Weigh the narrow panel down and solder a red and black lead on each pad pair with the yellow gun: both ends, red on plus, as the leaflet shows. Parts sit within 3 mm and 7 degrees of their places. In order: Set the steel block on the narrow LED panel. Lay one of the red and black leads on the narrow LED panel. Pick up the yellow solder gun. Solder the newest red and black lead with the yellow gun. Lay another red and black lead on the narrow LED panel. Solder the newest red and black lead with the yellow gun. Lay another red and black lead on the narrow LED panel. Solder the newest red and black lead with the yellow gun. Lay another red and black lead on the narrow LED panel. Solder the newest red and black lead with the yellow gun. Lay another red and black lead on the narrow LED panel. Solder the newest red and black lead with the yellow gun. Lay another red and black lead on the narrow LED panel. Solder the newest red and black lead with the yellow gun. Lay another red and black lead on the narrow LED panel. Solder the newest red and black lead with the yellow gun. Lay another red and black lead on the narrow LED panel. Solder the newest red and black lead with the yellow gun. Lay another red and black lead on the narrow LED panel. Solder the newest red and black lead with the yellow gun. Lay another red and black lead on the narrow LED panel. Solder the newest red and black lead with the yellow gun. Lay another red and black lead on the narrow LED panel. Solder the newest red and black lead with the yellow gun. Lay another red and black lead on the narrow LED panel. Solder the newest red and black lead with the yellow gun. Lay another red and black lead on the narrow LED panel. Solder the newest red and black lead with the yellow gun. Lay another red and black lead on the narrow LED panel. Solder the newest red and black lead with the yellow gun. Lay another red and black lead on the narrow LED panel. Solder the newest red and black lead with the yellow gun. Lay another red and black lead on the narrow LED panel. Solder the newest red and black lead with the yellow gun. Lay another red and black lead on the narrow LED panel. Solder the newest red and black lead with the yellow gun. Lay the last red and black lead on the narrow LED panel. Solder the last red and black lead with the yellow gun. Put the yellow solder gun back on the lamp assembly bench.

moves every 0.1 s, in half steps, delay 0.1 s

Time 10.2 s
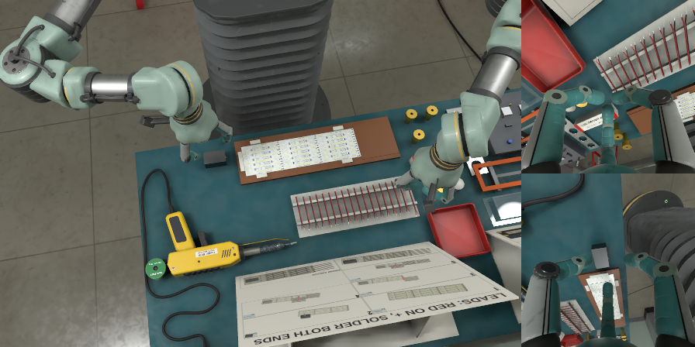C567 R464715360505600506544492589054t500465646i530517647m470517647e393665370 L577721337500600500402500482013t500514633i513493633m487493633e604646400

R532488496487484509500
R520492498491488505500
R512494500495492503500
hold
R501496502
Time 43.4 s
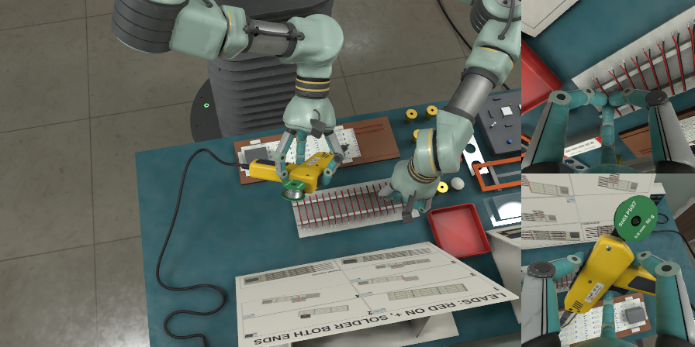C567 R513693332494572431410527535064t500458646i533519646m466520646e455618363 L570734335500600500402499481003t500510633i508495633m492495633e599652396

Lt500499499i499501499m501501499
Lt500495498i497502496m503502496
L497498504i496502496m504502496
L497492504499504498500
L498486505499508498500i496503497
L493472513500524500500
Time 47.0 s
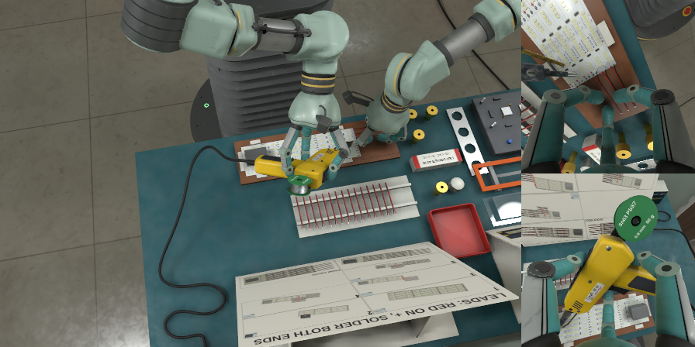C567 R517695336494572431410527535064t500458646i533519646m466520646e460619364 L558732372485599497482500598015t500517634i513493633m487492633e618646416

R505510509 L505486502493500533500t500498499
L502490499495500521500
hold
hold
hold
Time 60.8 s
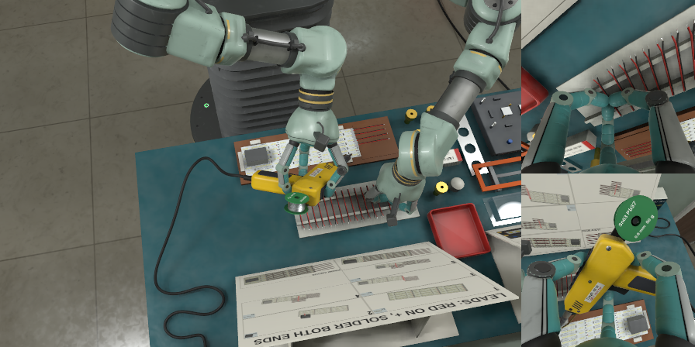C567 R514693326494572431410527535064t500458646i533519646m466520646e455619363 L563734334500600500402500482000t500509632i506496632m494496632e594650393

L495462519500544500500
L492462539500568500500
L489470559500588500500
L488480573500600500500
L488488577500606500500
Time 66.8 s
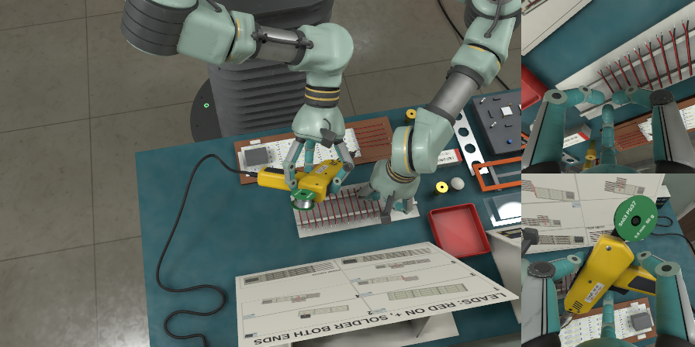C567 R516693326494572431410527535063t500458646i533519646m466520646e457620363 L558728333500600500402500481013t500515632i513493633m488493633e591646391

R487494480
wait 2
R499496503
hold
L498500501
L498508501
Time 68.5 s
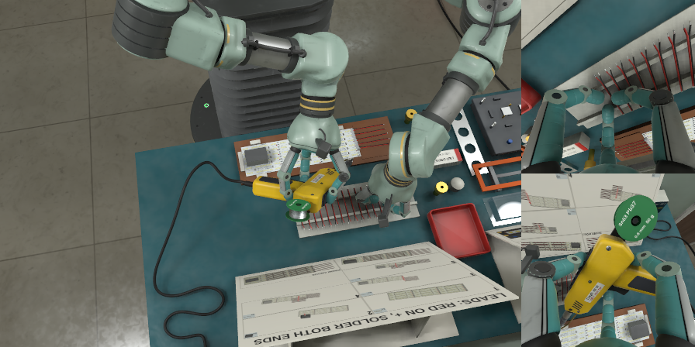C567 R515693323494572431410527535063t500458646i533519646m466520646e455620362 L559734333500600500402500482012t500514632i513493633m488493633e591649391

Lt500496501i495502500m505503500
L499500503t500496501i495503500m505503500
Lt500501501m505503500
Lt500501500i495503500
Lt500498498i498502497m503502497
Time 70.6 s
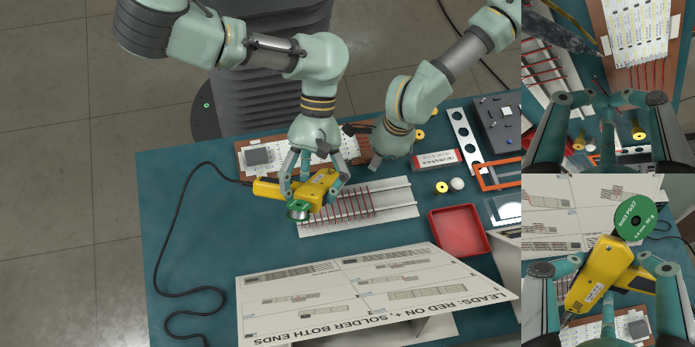C567 R515693323494572431410526535063t500458646i533519646m466520646e455620362 L559728360500600500467500594000t500509632i507496632m494496632e606638403

L497524520
L498518508500508500500
L497514504
L497512504
L497510504
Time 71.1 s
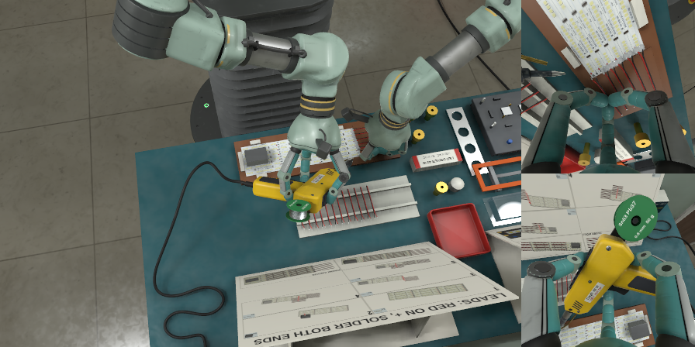C567 R515693323494572431410526535063t500458646i533519646m466520646e455620362 L559733363500600500481500598000t500509632i507496632m494496632e606640403

L498506501
L498502501t500499499i499501498m501501498
Lt500503500i503499500m497498500
Lt500505501i506497501m494497501
Lt500506501m494497501
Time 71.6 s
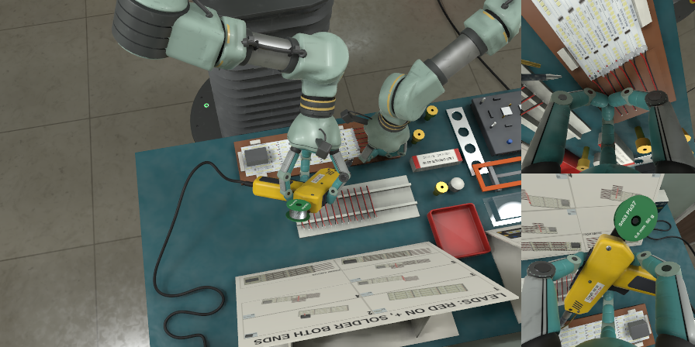C567 R515693323494572431410527535063t500458646i533519646m466520646e455620362 L559735363500600500481500598002t500510631i508495631m493496632e606641403

Lt500505502
Lt500505502m496498501
R501496506 L497494504
R506498510 L497490504501500502500
R511500517 L502486503497500511500t500503502m500499500
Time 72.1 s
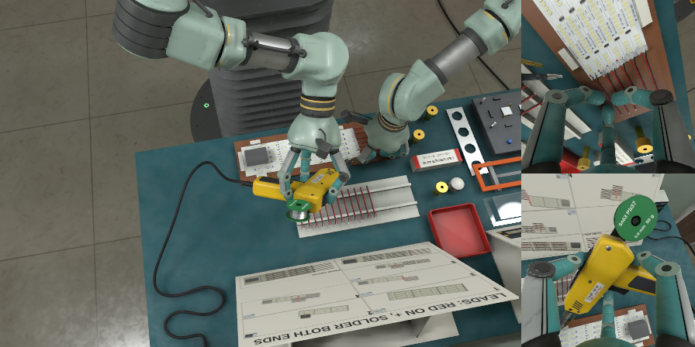C567 R515693324494572431410526535063t500458646i533519646m466520646e456620363 L559734363500600500481500598014t500515632i512493632m487492633e606641403

R516502521 L505486502495500521500t500501501m501500500
R517506523 L508484502493500533500t500499500
R516510521 L508484502491500542500t500498499
R510512515 L508484502491500542500
R505512509 L507486501492500534500
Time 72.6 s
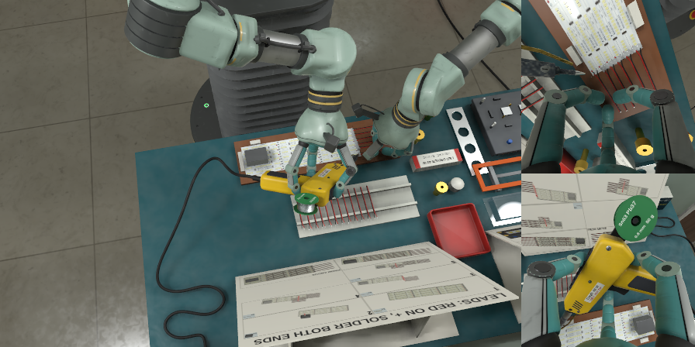C567 R519695327494572431410526535063t500458646i533519646m466520646e460621363 L560731363478598496481500598014t500516633i512493633m487492633e617645414

L502490499495500521500t500499500
hold
hold
hold
hold
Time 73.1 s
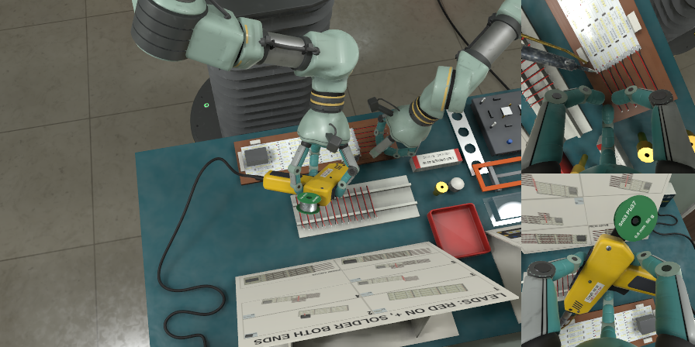C567 R520697328494572431410527535063t500458646i533519646m466520646e461622363 L560730363466594494481500598013t500514633i512493633m487492633e619647418

R497498502
R496500500
R494504501
R496504500
R497504502
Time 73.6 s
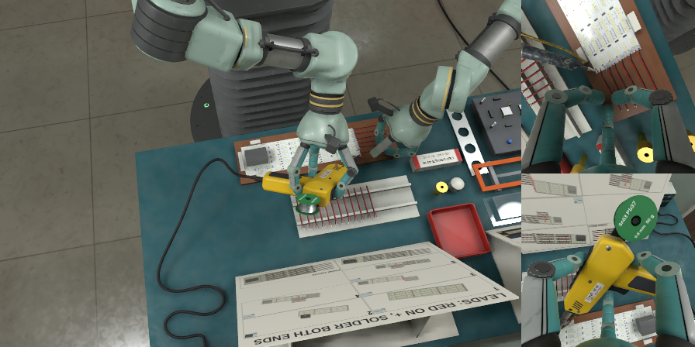C567 R519698328494572431410527535063t500458646i533519646m466520646e461623363 L560730363466594494481500598013t500514633i512493633m487492633e619647418

R496502500
R497494504
R498486505
R499484510
R496492514
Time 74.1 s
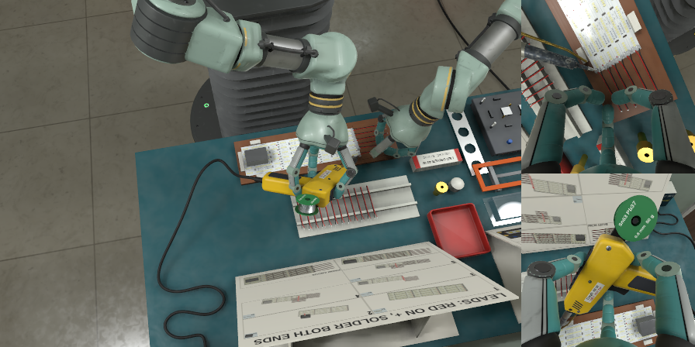C567 R519698328494572431410527535063t500458646i533519646m466520646e460623363 L560730363466594494481500598013t500514633i512493633m487492633e619647418

R495500512
R497502506
R497504502
R497502499
R497494502
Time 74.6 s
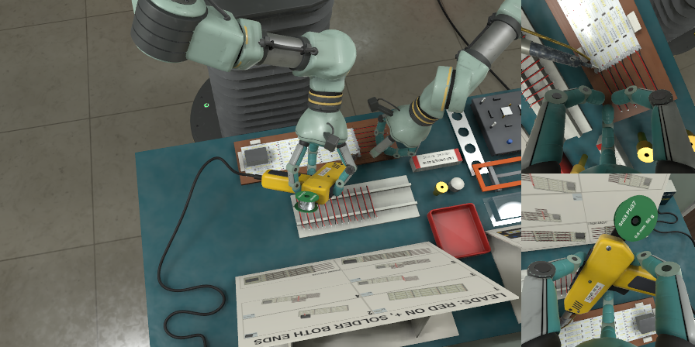C567 R519699329494572431410526535063t500458646i533519646m466520646e461623363 L560730363466594494481500598013t500514633i512493633m487492633e619647418

R497484502
R493474495
R488472486
R489478488
hold
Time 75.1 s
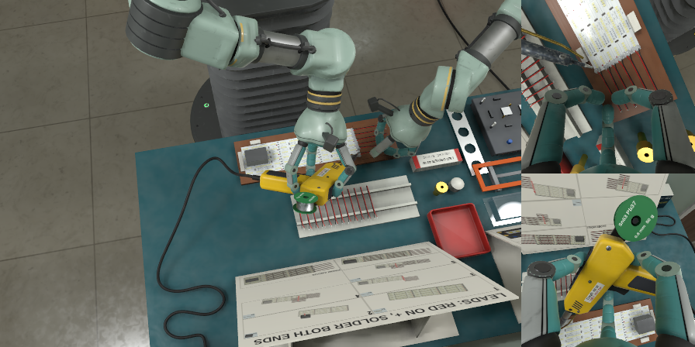C567 R518695327494572431410527535063t500458646i533519646m466520646e458621363 L560730363466594494481500598013t500514633i512493633m487492633e619647418

R496494500
hold
hold
hold
R495496503 L499496503
R487490505 L502494503500498500500
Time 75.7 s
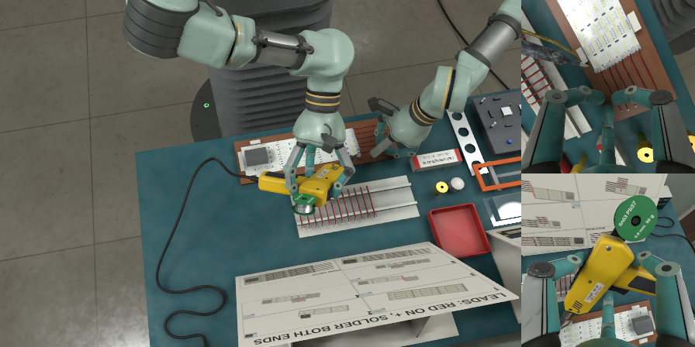C567 R518695327494572431410527535063t500458646i533519646m466520646e458621363 L560730363466594494481500598013t500514633i512493633m487492633e619647418

R474486510e477500495 L505490504500494500500
R454484516e458492494 L510482501503482498500
R434486521 L514476497506468494500
R421488523 L512476480511448491500
R415492524 L502480462515432490500
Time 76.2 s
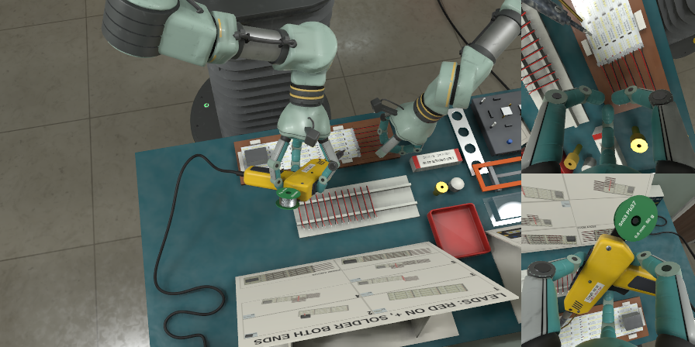C567 R507693330494572430410527535063t500458646i533518646m466520646e448618362 L563727362470595491463497593013t500514633i512493633m487492633e620645419

R415498524 L493484447517418489500
R420498521 L485490440518412488500e450482434
R435498520 L481492437518408488500e442488429
R454498516 L480494438517408486500e434488427
R474498510 L478496439517408486500
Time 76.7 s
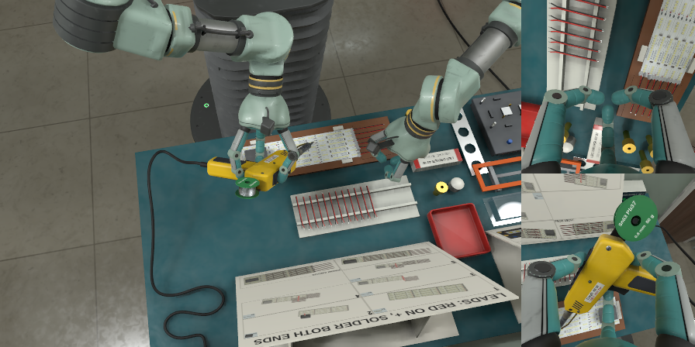C567 R491693334495572430410527535063t500458646i533518646m466520646e435615362 L561725348486599490413492548013t500514633i512493633m487492633e610642406

L478500439517410486500
L476500440517418489500
R499494503 L476502445513430491500
L477506458510448492500
L481510469506464494500
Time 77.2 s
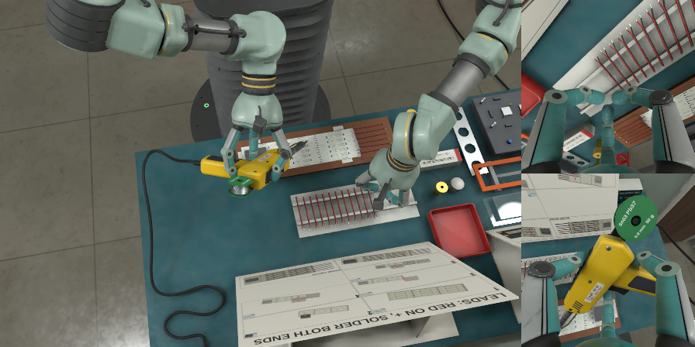C567 R490693334494572431410527535063t500458646i533518646m466520646e434615362 L556726335498600499401498489013t500514633i512493633m487492633e593643392

L485512485
L491510496
L496504500
hold
L499498503500500500500
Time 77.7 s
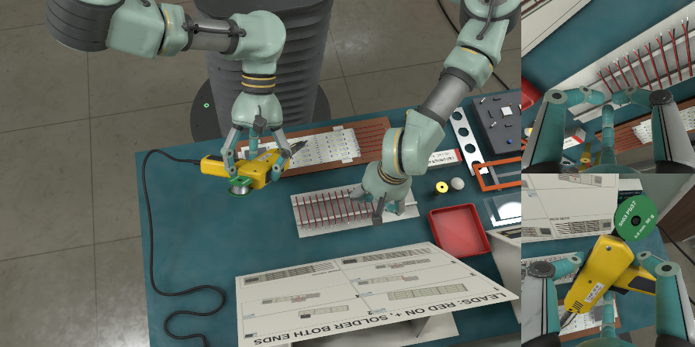C567 R490693334494572431410527535063t500458646i533518646m466520646e434615362 L554729333500600500402500482013t500514633i512493633m487492633e589645390

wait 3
L499506503
L499514503
L499520503
L499516503
L499512503
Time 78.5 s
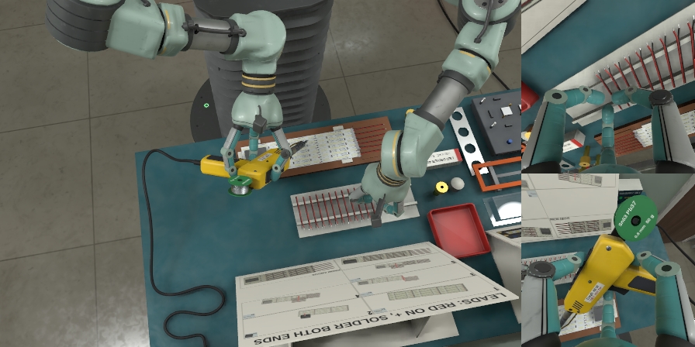C567 R490693334494572431410527535063t500458646i533518646m466520646e434615362 L554732333500600500402500482013t500514633i512493633m487492633e588647389

L499506503
L502504503
L505502504
L507502505
L506502503t500496500i496502500m504502500
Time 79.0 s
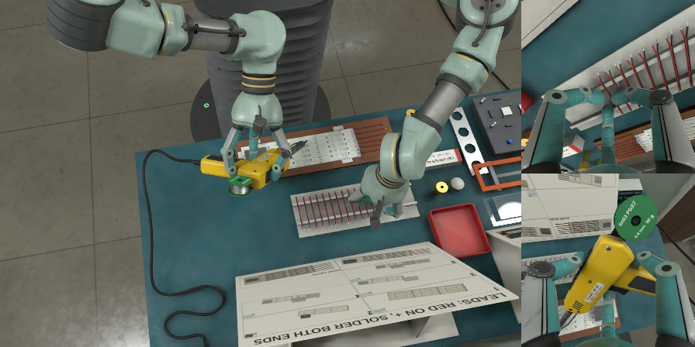C567 R490693334494572431410527535063t500458646i533518646m466520646e434615362 L555733333500600500402500482013t500514632i512493633m487492633e589648390

L504502503m504503500
Lt500496501i496502500m505503500
Lt500496501i496502500m505503500
Lt500501500i496503500m505503499
Lt500502500i496503500m505504499
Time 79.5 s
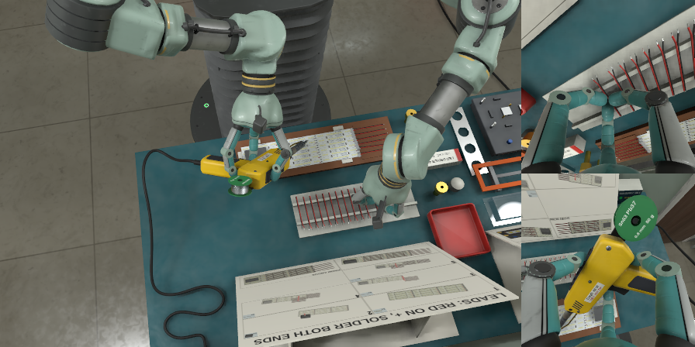C567 R490693334494572431410527535063t500458646i533518646m466520646e434615362 L556734333500600500402500482003t500509633i508495633m492494634e589648390

Lt500498499i499502498m502502498
Lt500495498i496502496m504503496
L497498504t500494498i496502496
L499492503499502498500m504503496
L498484505499508498500
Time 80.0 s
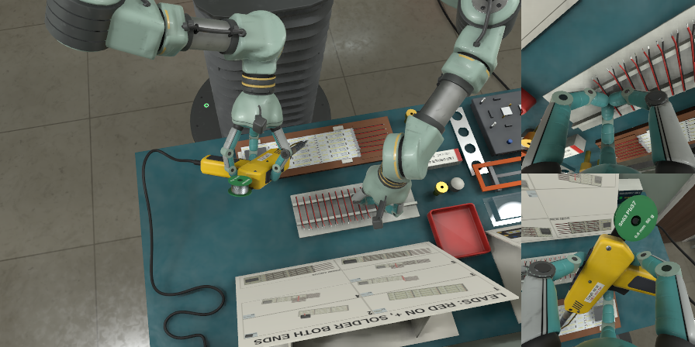C567 R490693334494572431410527535063t500458646i533518646m466520646e434615362 L556734333500600500402500482000t500509632i506496632m494496632e589648390

L493470516500524500500
L482462533500544500500
L469464556500568500500
L458474578500588500500
L454484590500600500500
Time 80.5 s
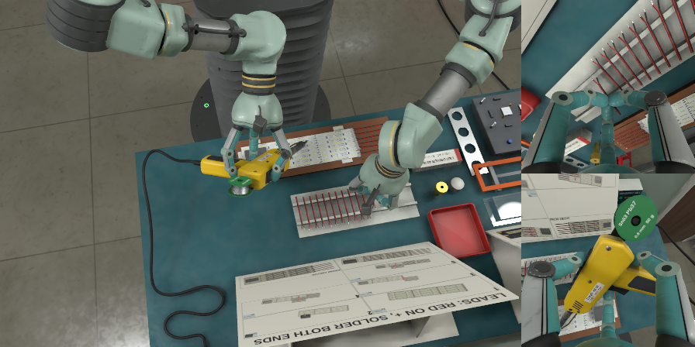C567 R490693334494572431410527535063t500458646i533518646m466520646e434615362 L552728339500600499401500513000t500508632i506496632m494496632e593641392

L449490594500606500500
L449494594502606499500
L448498595502606499500
L449502594502598499500
L450508592500588500500
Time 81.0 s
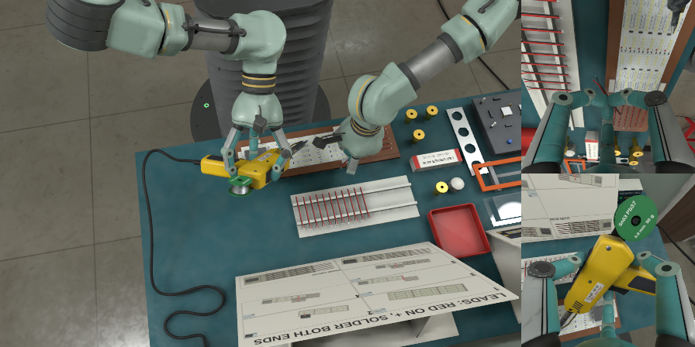C567 R490693334494572431410527535063t500458646i533518646m466520646e434615362 L541727360500600499443501582000t500508632i506496632m494496632e594636394

L458514578501566502500
L468522561503546501500
L481524536
L491522516502510499500
L498514505500502500500
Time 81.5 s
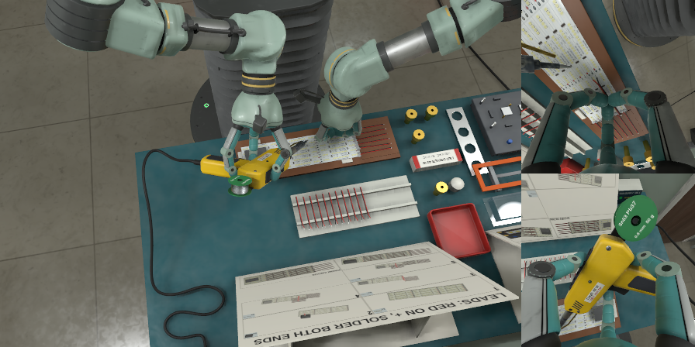C567 R490693334494572431410527535063t500458646i533518646m466520646e434615362 L534731374500600500481500598000t500508632i506496632m494496632e592637392

hold
hold
L499496503
hold
hold
hold
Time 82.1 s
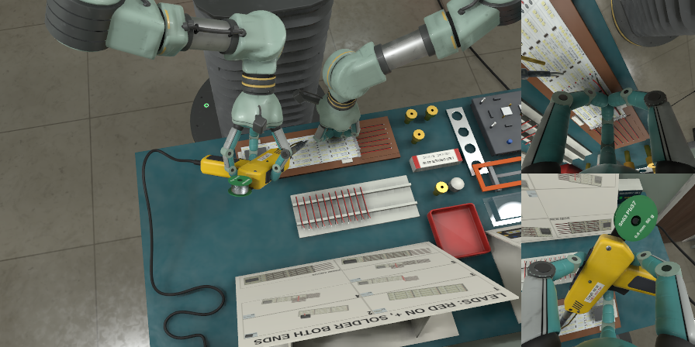C567 R490693334494572431410527535063t500458646i533518646m466520646e434615362 L534733374500600500481500598000t500508632i506496632m494496632e592638392

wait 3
L500502500
L500508500
L500510500
L498510501
hold
L499500503
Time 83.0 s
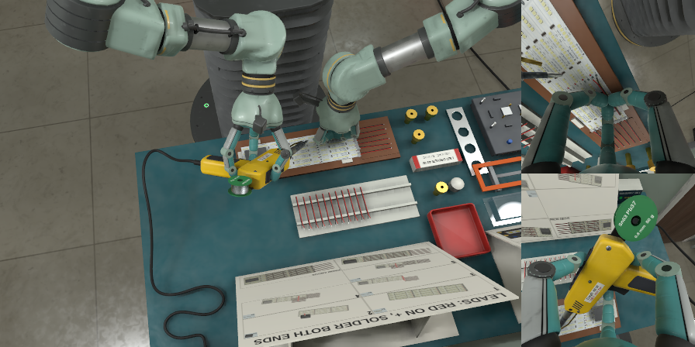C567 R490693334494572431410527535063t500458646i533518646m466520646e434615362 L534735374500600500481500598000t500508632i506496632m494496632e591639391

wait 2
Lt500498498i497502497m503503497
Lt500501499i501500499m499500499
Lt500505500i505498500m495498500
Lt500506501i506497501m494497501
Lt500505501m494497501
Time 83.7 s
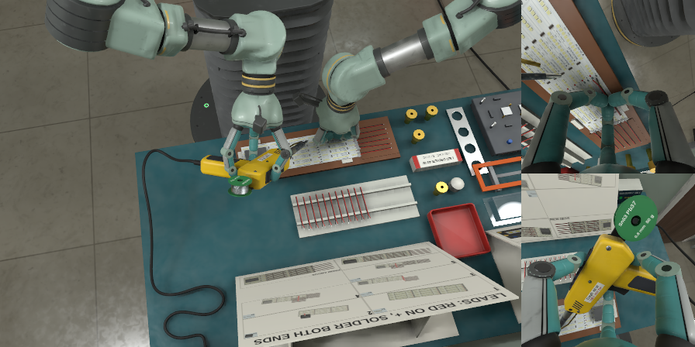C567 R490693334494572431410527535063t500458646i533518646m466520646e434615362 L534735374500600500481500598005t500511632i509495631m492495631e591639391

Lt500503501i504498501m495498501
R500496504 L501496502m496498501
R504498507 L501492502i502499501
R511500512 L501488502498500505500m498499501
R517500518 L502486503497500515500m501500500
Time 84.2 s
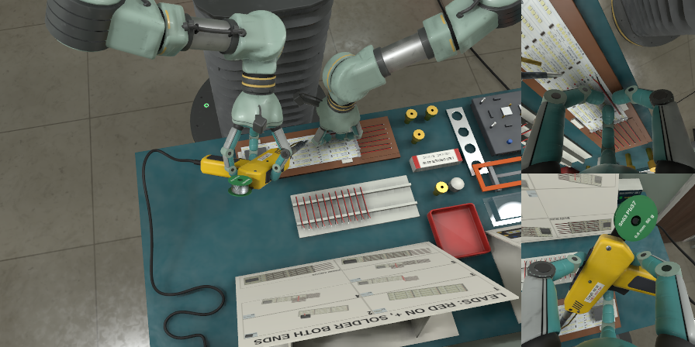C567 R490693335494572431410527535063t500458646i533518646m466520646e435615362 L534734374500600500481500598015t500515633i513492632m486492633e592639392

R520504523 L506484503495500528500t500499500i499500500
R520510523 L509484504492500539500
R517514518 L511484503491500542500m501501500
R511512512 L509486504492500539500
R504508507 L505488502493500529500
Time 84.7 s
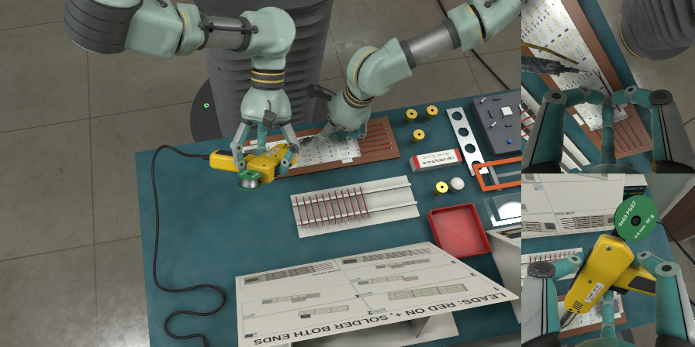C567 R495696339494572431410527535063t500458646i533518646m466520646e441617362 L535731374476597495481500598013t500514633i513492633m487492632e608644405

hold
hold
hold
hold
hold
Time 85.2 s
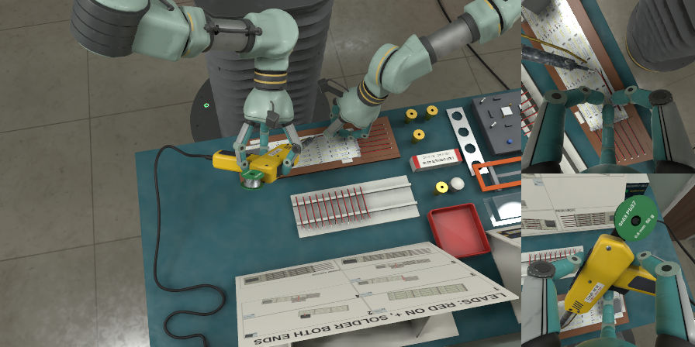C567 R495697339494572431410527535063t500458646i533518646m466520646e442618361 L535730374466594493481500598013t500514633i512492633m488493633e611646408

R497498502
R497500502t501529491m516490495
R497504502 L502494503500498500500
R497506502 L506490503502494499500
R497506502 L517482498505482497500
R496502500 L524476489507466496500
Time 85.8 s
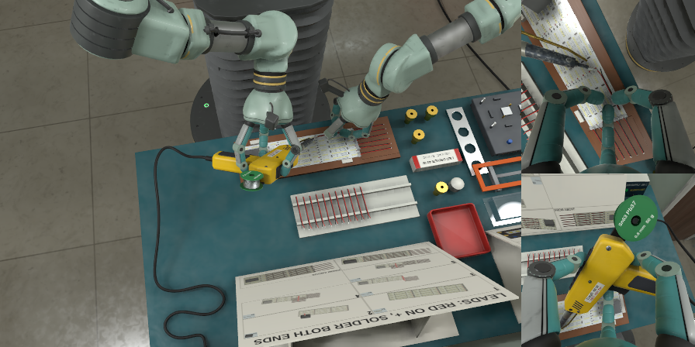C567 R495698339494572431410527535063t500458646i533518646m466520646e442619361 L536729374467594493479500598013t500514633i512492633m488493633e612645409

R498492501 L531476469510446492500
R498484505 L532482450515432490500
R499486510 L528486432517420489500
R496494514 L525490422518412488500
R497500511 L523492418517408486500
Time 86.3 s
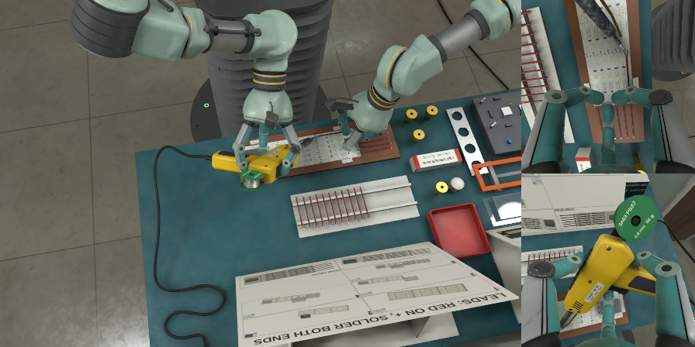C567 R495698339494572431410527535063t500458646i533518646m466520646e442618361 L544726364477597490436493576013t500514633i512492633m488493633e610643406

R497504506 L522494417517408486500
R497504502 L521496418517410486500
R497504502 L519498419518412488500
R497494502 L517500420517418489500
R499484503 L516502425513430491500
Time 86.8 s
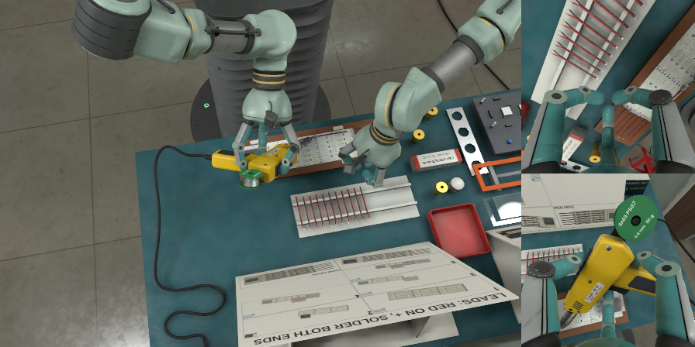C567 R494699340494572431410527535063t500458646i533519646m466520646e442619361 L549725344494600495401495515013t500514633i512492633m488493633e597643395

R497472499 L511506437509448491500
R496468493 L505510451506466494500
R487470477 L500512470503482496500
R482476464 L496510489
R480484461 L495506498
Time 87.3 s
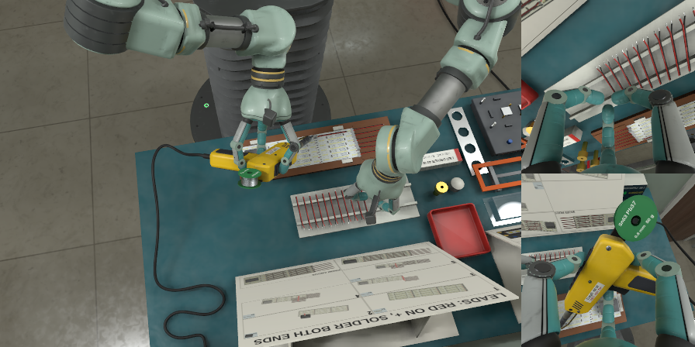C567 R493694337494572431410526535063t500458646i533518646m466520646e438616362 L551728332500600500402500481013t500514633i512492633m488493633e587646389

R483490466 L497502502
R491494480
hold
hold
hold
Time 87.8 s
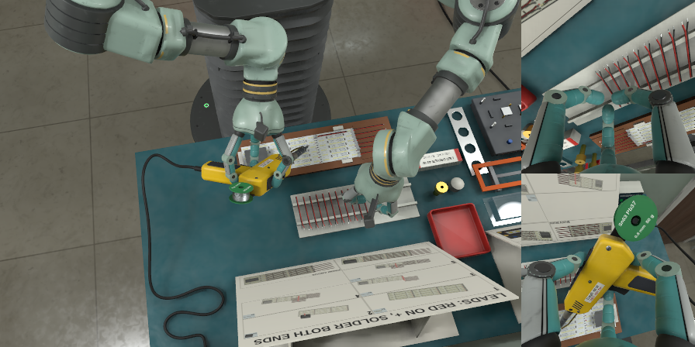C567 R490693331494572431410527535063t500458646i533518646m466520646e434616362 L551729332500600500402500481013t500514633i512492633m488493633e587646388

hold
hold
R500496504
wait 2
L499506503
L499516503
L499520503
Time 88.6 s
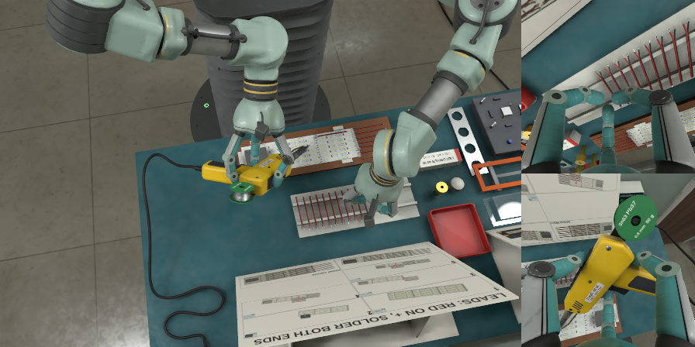C567 R491693331494572431410527535063t500458646i533518646m466520646e434616362 L551730332500600500402500481013t500514633i512492633m488493633e587647388

L501516502
L501510502
L500508504
L502504503
L505502504
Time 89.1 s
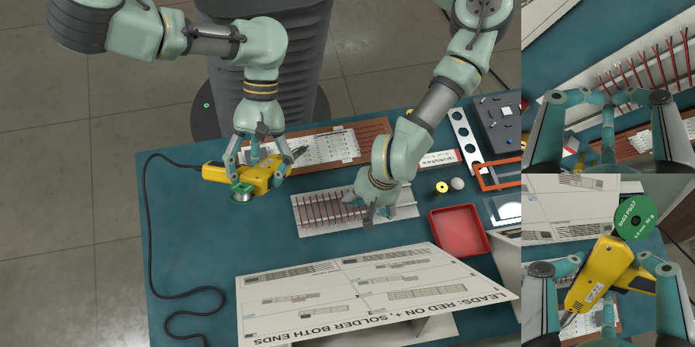C567 R491693331494572431410527535063t500458646i533518646m466520646e434616362 L551733332500600500402500481012t500514632i512492633m488493633e586649388

L506502503t500501500
L505502504t500497500i497502500m504502500
L504502503t500496501i496503500
Lt500496501i496503500m504502500
Lt500496501i496503500m504503500
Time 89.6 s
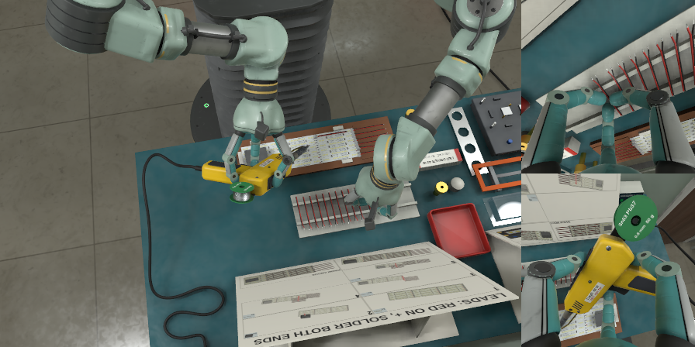C567 R491693331494572431410527535063t500458646i533518646m466520646e434616362 L552734332500600500402500481005t500510632i509494633m491495633e587649389

Lt500501500i496503500m504503500
L500500504i496503500m505503500
Lt500498499i499501498m501501498
Lt500495498i497502496m503502496
Li496502496m504502496
L499492503500502500500
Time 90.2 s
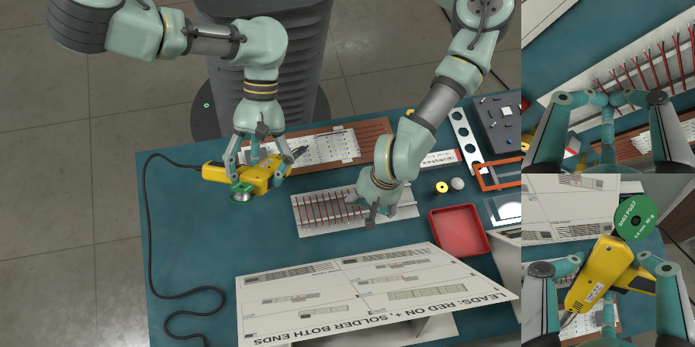C567 R491693331494572431410527535063t500458646i533518646m466520646e434616362 L552734332500600500402500481001t500510632i507495632m493496632e587649389

L498484505500508500500
L494472515500524500500
L486462528500544500500
R500496504 L476464552500568500500
L466472571500588500500
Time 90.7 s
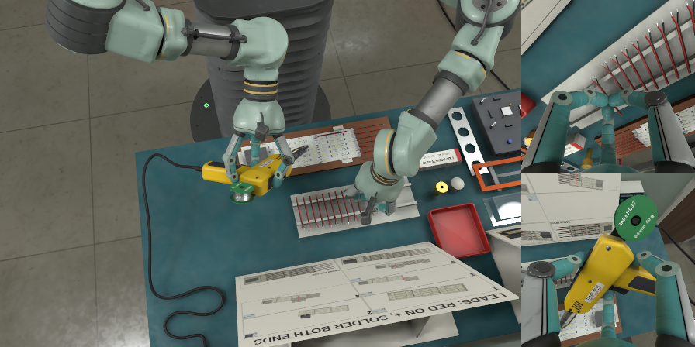C567 R491693331494572431410527535063t500458646i533518646m466520646e434616362 L551729335500600500400500500000t500508632i507496632m493496632e590644390

L461484586500600500500i496503497
L459490591502606499500
L457494592502608499500
L457498592502606499500
L458502589500598500500t500497498
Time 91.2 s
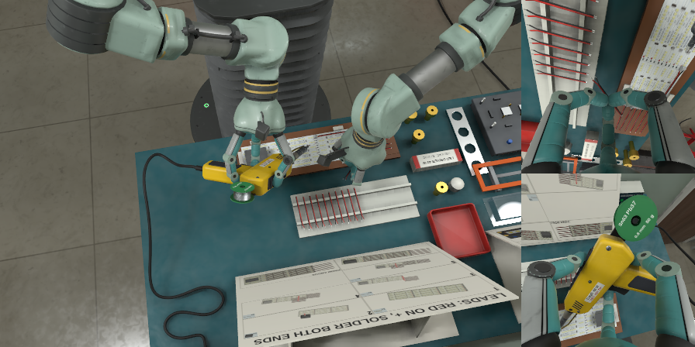C567 R491693331494572431410527535063t500458646i533518646m466520646e434616362 L542727354500600500430500572000t500508632i507496632m493496632e593638393

L459508587500588500500e491484496
L465516574501566502500
L474522556503544501500
L486524533503522501500
L493520516
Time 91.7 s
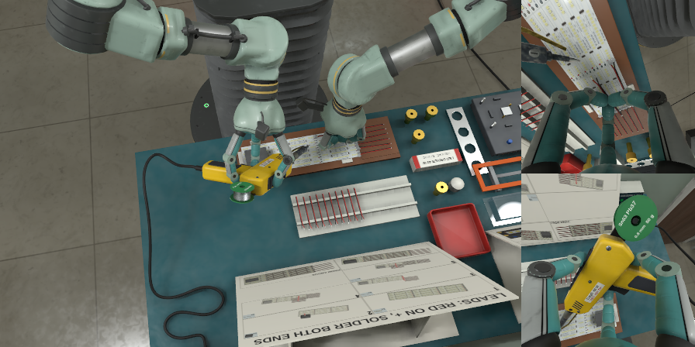C567 R491693331494572431410527535063t500458646i533518646m466520646e434616362 L535730370500600500479500598000t500508632i507496632m493496632e592637392

L498516505500502500500
L499514503
L499512503
L499508503m504502497
Lt500499499i498501498m502501498
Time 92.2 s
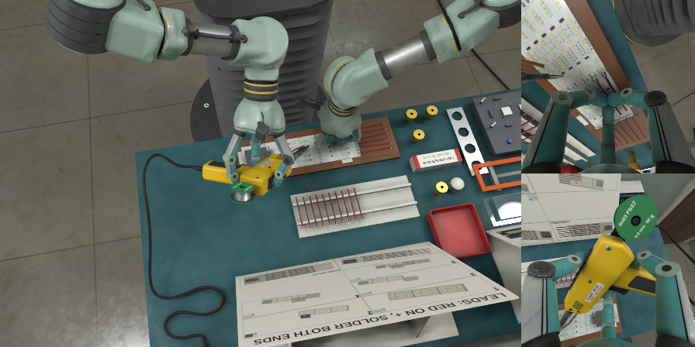C567 R491693331494572431410527535063t500458646i533518646m466520646e434616362 L534734371500600500481500598000t500508632i507496632m493496632e591640391

Lt500503500i502499500m497498500
Lt500506501i505497501m494497501
Lt500506501i505497501
Lt500506502m496498501
Lt500506502i503498501m497498501
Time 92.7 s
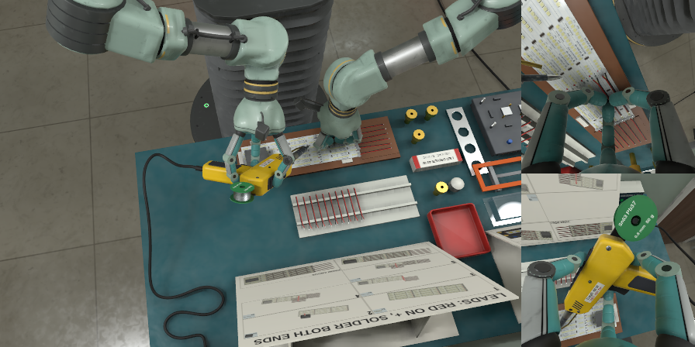C567 R491693331494572431410527535063t500458646i533518646m466520646e434616362 L534735371500600500481500598008t500512631i511494632m489494632e591640391

Li503498501
Lt500505502m498498501
R501496506 L498494505t500505503m498498501
R506498510 L498490505t500505503i502499501
R514500517 L501486506499500510500t500506503
